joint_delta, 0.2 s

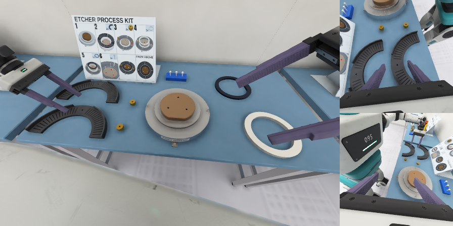R joints 72 54 -39 115 -50 90 -37, 328 -106 249, -20 73 -65, 96 28 2, 128. L joints 69 95 -70 81 -56 92 -94, 353 509 63, 9 -52 -85, -99 -17 0, 80. Torso joints 312. Camera 142 19 413, 59 16 -79, 26 -97 0

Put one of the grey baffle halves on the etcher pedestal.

L480501480523508456497500
